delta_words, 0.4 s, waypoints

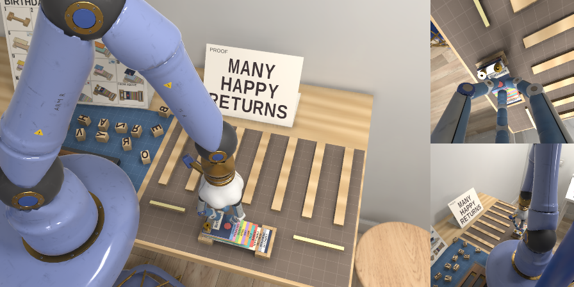R -40 819 457, 0 100 0, 95 0 30, 14, tips 0 -15 147, 13 7 148, -14 8 147. Base. Camera 896, -6 78 62, 100 7 0

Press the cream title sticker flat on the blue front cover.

R left 21 away 4 cw 29 close 1t500501499i500500500m501499500
